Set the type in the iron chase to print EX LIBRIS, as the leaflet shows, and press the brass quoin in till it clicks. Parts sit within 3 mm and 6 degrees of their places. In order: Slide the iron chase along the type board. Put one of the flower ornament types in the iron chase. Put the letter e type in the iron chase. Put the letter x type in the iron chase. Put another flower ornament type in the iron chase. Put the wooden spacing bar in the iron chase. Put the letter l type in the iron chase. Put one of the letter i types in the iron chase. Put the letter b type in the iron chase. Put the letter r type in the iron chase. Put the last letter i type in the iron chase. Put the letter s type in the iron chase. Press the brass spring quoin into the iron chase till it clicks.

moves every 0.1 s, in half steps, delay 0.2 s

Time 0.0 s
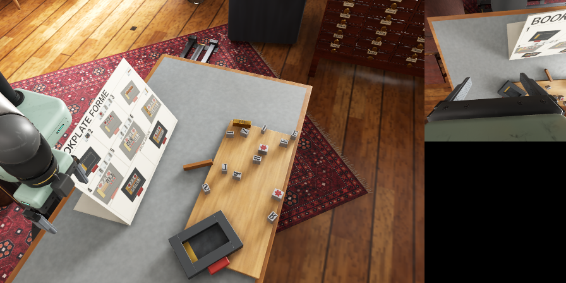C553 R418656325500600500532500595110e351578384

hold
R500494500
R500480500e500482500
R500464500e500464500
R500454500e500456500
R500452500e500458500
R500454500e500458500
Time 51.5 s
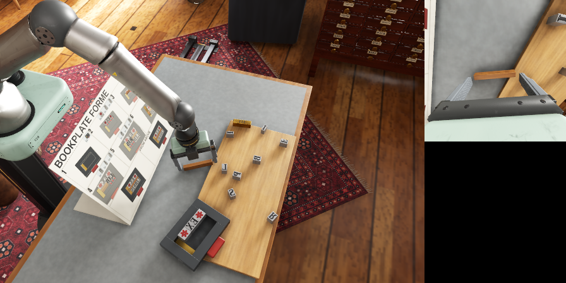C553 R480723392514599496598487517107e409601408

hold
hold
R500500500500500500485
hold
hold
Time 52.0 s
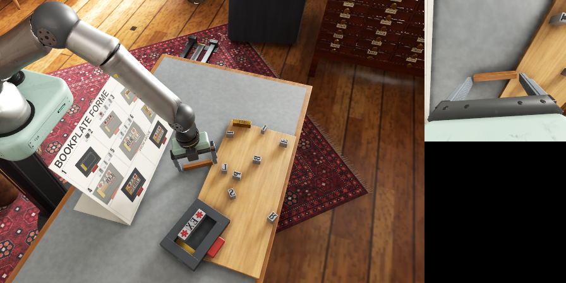C553 R480723392514599496598487517097e409602408

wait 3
R500486500
R500470498
R500456490498492502500
R501450474498484504500
R503452444498474506500
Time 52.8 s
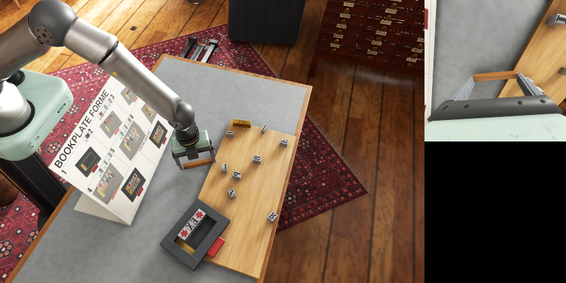C553 R480718391513599496597488519097e407599408

R504462418498468508500
R504480404500464508500
R506492402500460508500
R506498400498458508500
R506500400498460508500
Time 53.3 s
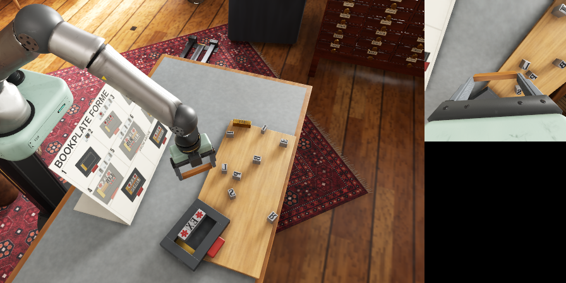C553 R481709373508600498589494544097e405601394

R504500400500462506500
R504502402500464506500
R504506410500468506500
R506510424502474504500
R503516448500482502500
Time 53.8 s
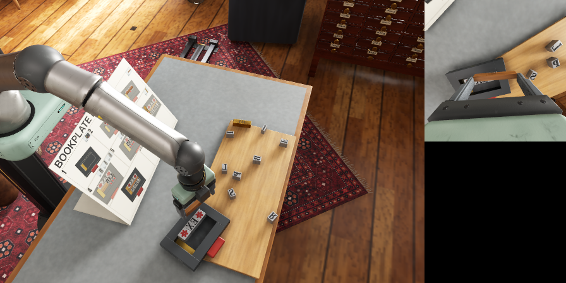C553 R483710344501600500565500576097e406615378

R501520470500490502500
R502512490
hold
hold
hold
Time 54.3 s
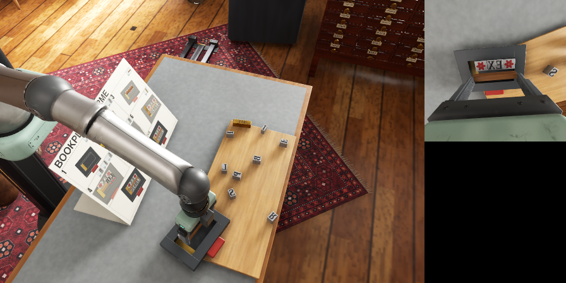C553 R483713336500600500558500581097e407624374

hold
R500500500
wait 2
R500514498
R498526498502500502500
R498532498
R500526500
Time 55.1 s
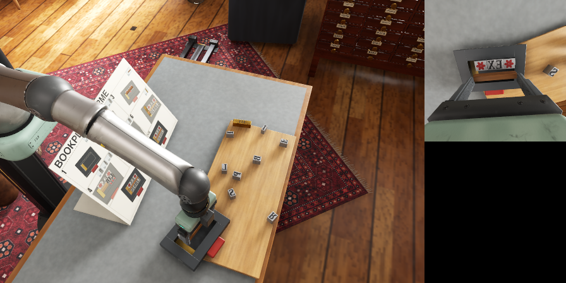C553 R483716336499600501558500581097e408626373

R498518506
R498508508
R498502506
hold
hold
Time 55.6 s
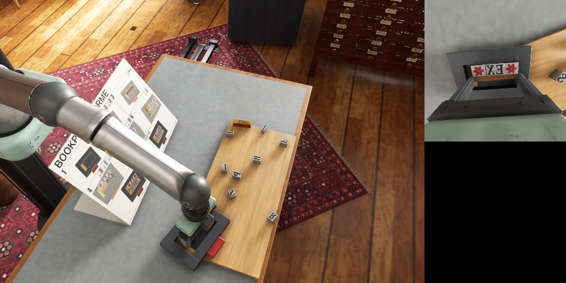C553 R483720336499600501558500581097e408627373

R498500502500502500510
R498500502500502500504
hold
hold
hold
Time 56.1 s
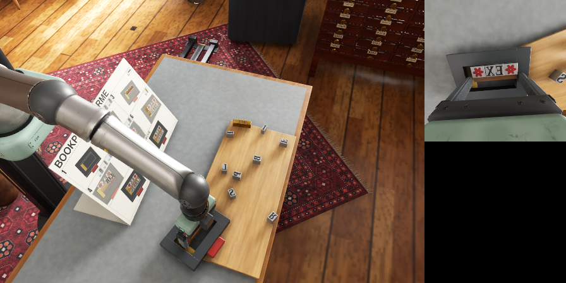C553 R483720337499600501559500581101e408627373

hold
R502486500
R502474504500498500500
R509470526500492500500
R521474553500484500460
R530482579500476500460e509482530
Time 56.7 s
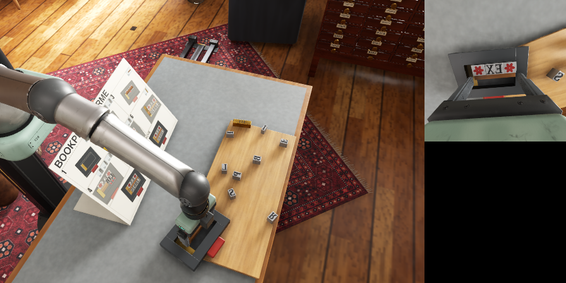C553 R483715339499600501557500582101e408624375

R534490595500470500460e513486536
R538494601500466500475
R538498601500464500500
R538498601500464498500
R536500599500466498500
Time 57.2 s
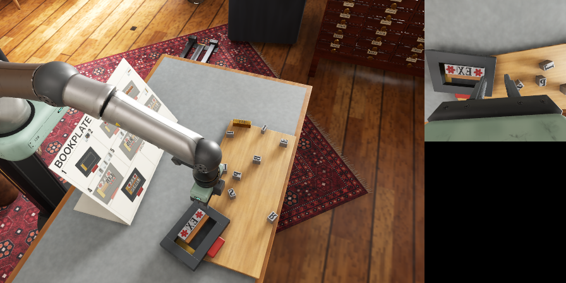C553 R492713361499600500534500594035e412621385

R534502593500470500500
R530508583500474500500
R521514557500482498500
R511518530500490500500
R506514512500496500500
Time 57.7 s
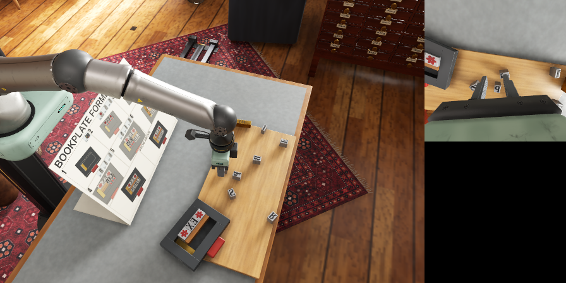C553 R501714387500600500505500600035e417624396

hold
hold
hold
hold
R500500500
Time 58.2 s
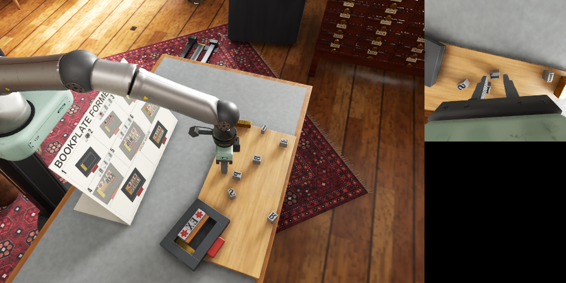C553 R502716388500600500503500600035e418626397

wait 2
R500510500
R498520498
R500522498
R500518498
R500512500
R500506500
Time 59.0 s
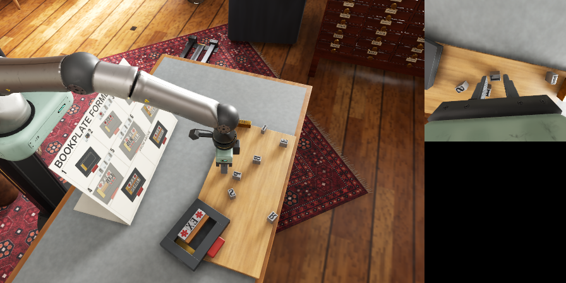C553 R502719388500600500503500600035e418628397

hold
R500500500500500500485
hold
hold
hold
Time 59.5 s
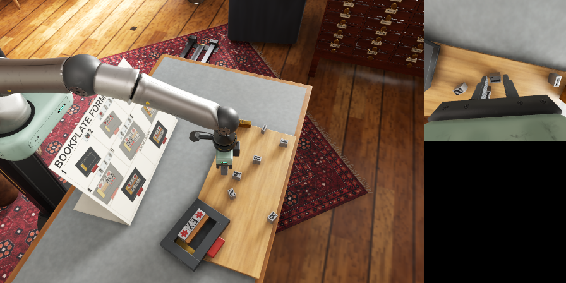C553 R502721388500600500503500600025e418629397

R500500500500500500495
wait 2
R500478500
R498456496500498500500
R495450476500486500500
R489462452500472500500
R486474430500458500500
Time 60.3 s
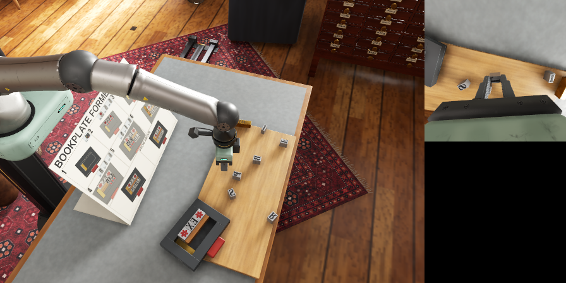C553 R501713385500600500496500600025e417624396

R480482415500448500500
R480490407500442500500
R480494405500440500500
R480496407500440500500
R480498409498442500500
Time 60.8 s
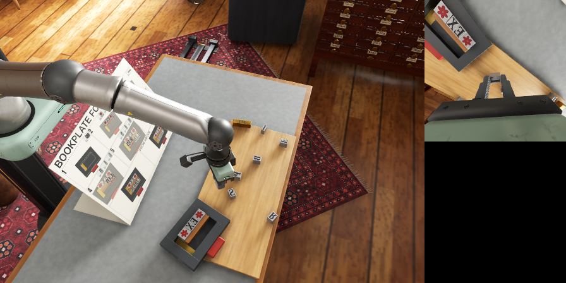C553 R496709363500600500452500588025e412624383

R482502418498450500500
R484508430500462500500
R489514454500476500500
R495516476500486500500
R498512490
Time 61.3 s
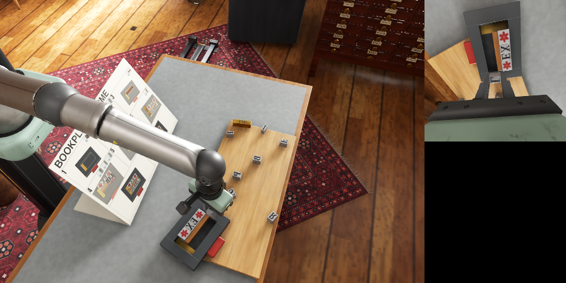C553 R492711343500600500420500560025e409631373

R500504496500498500500
hold
hold
hold
R502510500
R502520500500498500500
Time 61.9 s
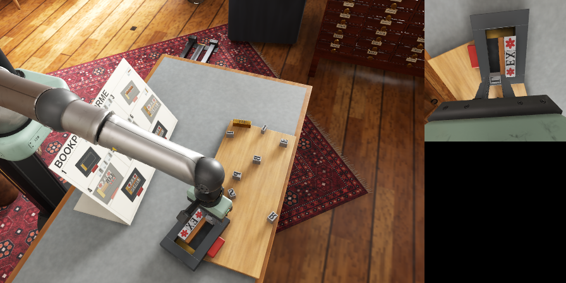C553 R492712342500600500419500559025e409632373

R502518500
R500508500
R498502502
R496502502
R496502502
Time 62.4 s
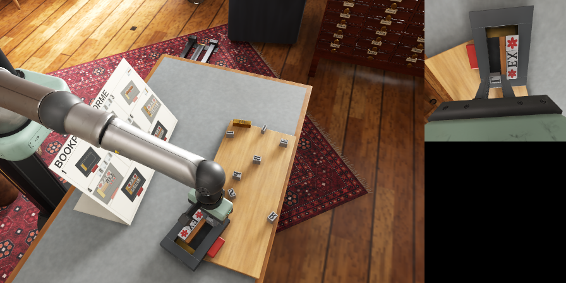C553 R492716342500600500419500558025e410634373

R498504500
R500512500
R502518500
R502514502
R502508504
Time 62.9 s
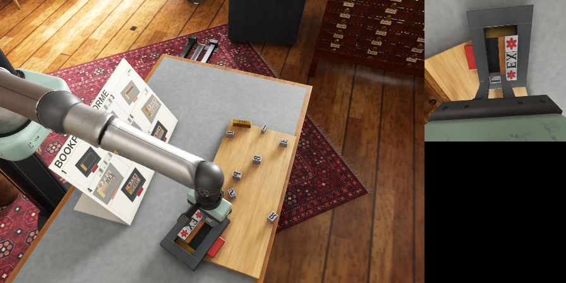C553 R491718342500600500419500558025e410635372

hold
hold
R502500500
hold
hold
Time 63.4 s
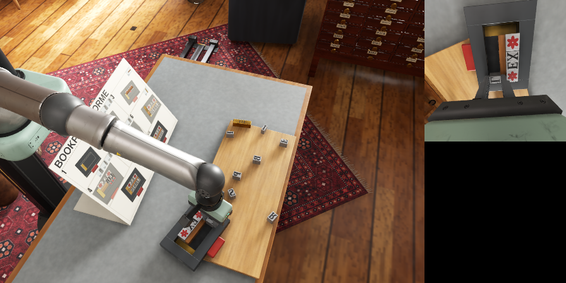C553 R492719343500600500419500558025e410636373

R500500502500500500510
R500500502500500500503
hold
R500500500
hold
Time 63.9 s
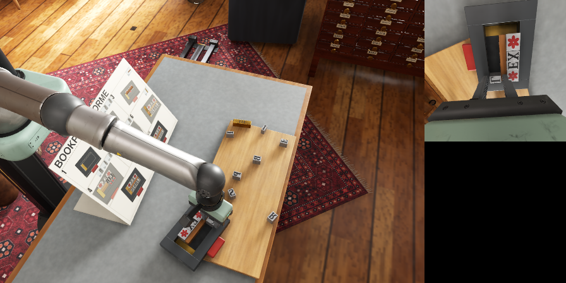C553 R492719343500600500419500558028e410636373

hold
hold
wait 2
R500486500
R502474504500498500500
R511470522496490496500
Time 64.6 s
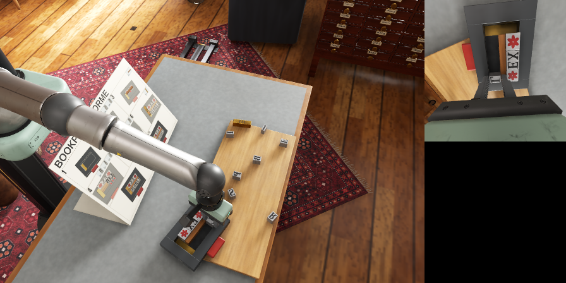C553 R492718343500600500419500558028e410636373

R525476547494478492507
R538482569492466488500
R546490583488458488500e505466530
R548494589484454486500
R550496591482450486500
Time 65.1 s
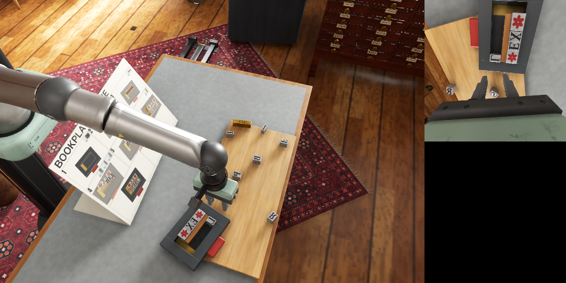C553 R501712359510599493406512532035e411626378

R550496591480448486500
R550498591478448487500
R548498589476446487500
R550496589474446487500
R550496589470448489500
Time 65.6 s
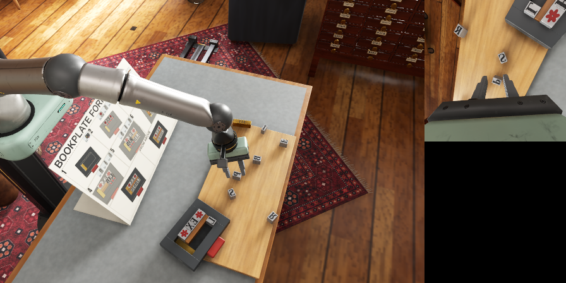C553 R515712384528594483405525479035e415621391

R548498589468450491500
R548498591468452493500
R550498589468454493500
R552498589466456493500
R548500587466460495500
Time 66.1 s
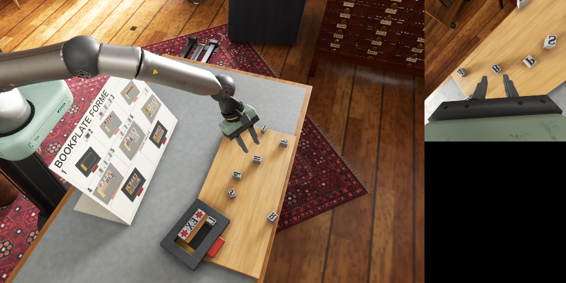C553 R527711406544586474425519436035e420624410

R544502581470466495500
R538508571476474497500
R527516549484482498500
R515520526490490498500
R508512508
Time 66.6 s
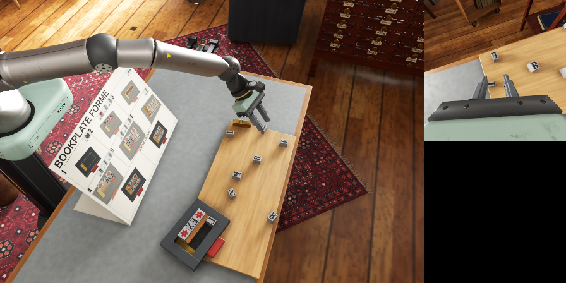C553 R538713426554578468447501415035e423637427

R502504504
R500500502500500500500
hold
hold
hold
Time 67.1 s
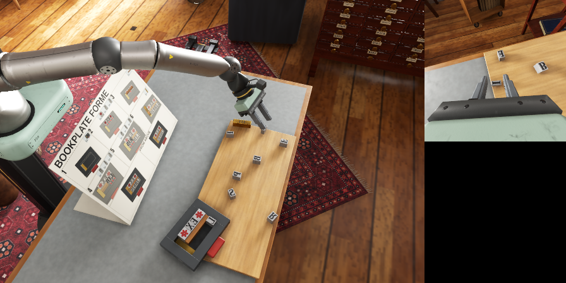C553 R539714428555577467449500414035e423639428

R500510498
R500520498
R500522498
R500518500
R500512500
hold
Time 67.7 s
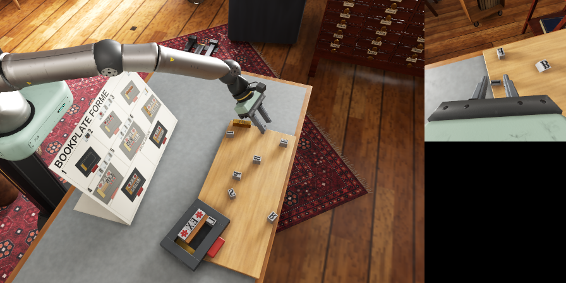C553 R539718427555577467449500414035e424642428

R500500500
R500500500500500500485
hold
hold
R500500500
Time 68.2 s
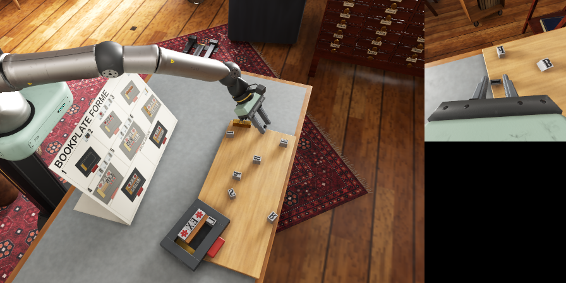C553 R539719427555577467449500414025e424643428

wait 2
R500492500
R498482498504504498500
R494466488520520492500
R487458476538538487500
R475460455554556483500
R466470437566568482500e484424430
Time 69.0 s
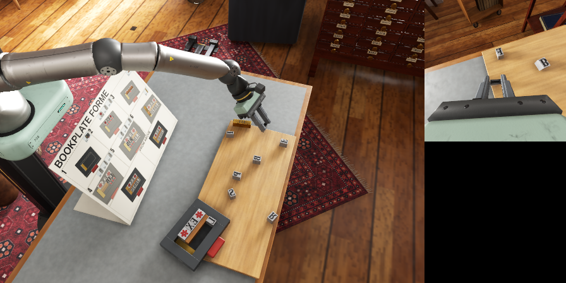C553 R538713425555578470437515424025e423634425

R462482429570574484500e478434423
R462492431570576486500e478448429
R464496437570578488500
R466498437570578492500
R467498439568578496500
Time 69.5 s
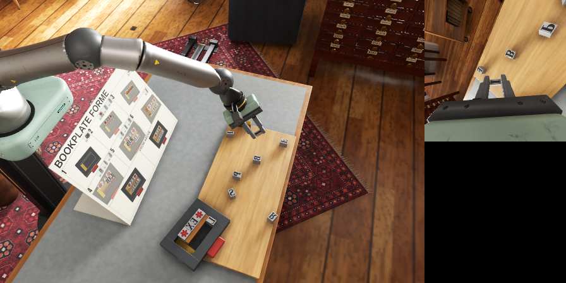C553 R528708407552584486416554504025e417617407

R467498441568578498500
R467500443568578502500
R469498441568580506500
R469498441566580510500
R469498443566580512500
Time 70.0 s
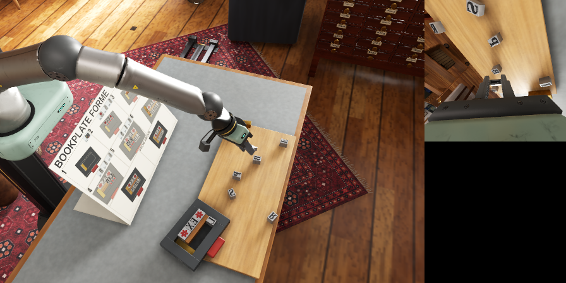C553 R519708391549587503454522586025e411613389

R469498443564580514500
R467498443564580518500
R467498443563580522500
R469498441561578524500
R469500441561578527500
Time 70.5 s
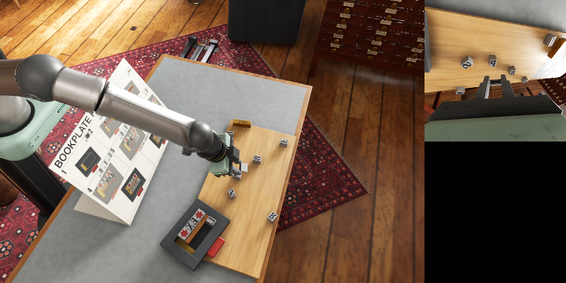C553 R511707377546587519522468592025e404614375

R467500441561578531500
R466498437559578535500
R464498437559576537500
R464500435559576539500
R464502431557576543500
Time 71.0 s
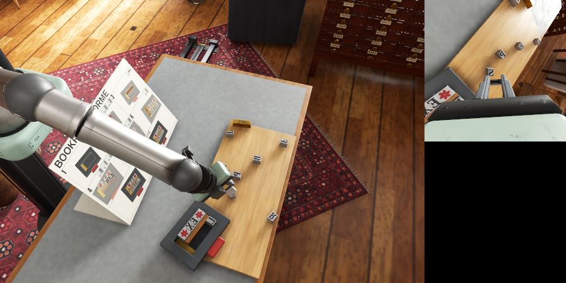C553 R501707358541583538586451514025e400620366

R462504431553570543500
R466508435545560541500
R475514453533542531500
R487520476520526518500
R492514488510514508500
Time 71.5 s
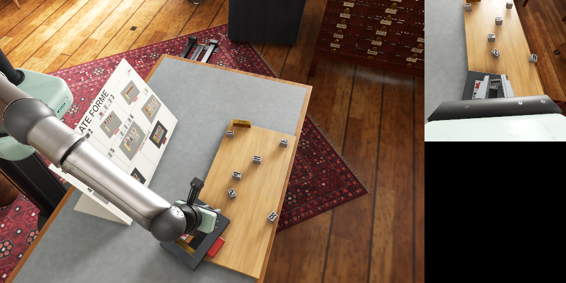C553 R491709342537577551584495447025e399632359

hold
hold
hold
hold
hold
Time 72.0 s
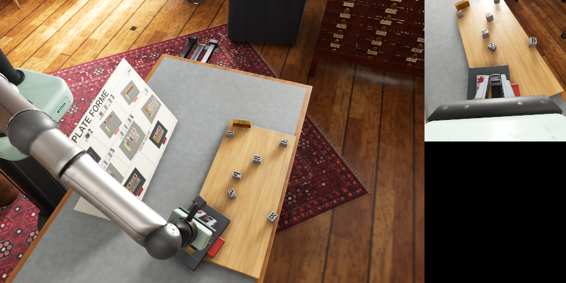C553 R490710340538576552581500441025e399634358

R500510502
R500520502
R500518500
R500508500
R498504502
R496502502
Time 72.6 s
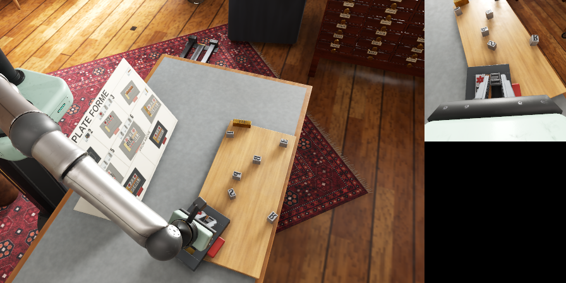C553 R490714340538576552581500442025e399636357

R496502502
R498506500
R500514500500498502500
R500520502
R502516502
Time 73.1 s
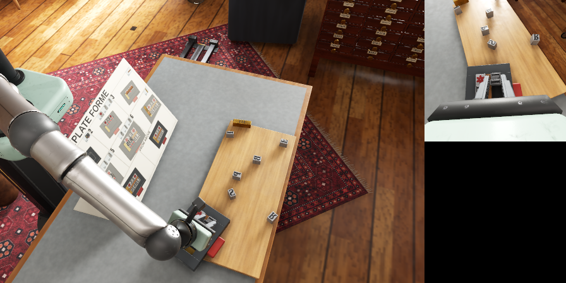C553 R490715340537577552581500442025e399637357

R502506502
R502502502
hold
hold
R500500500500502500510
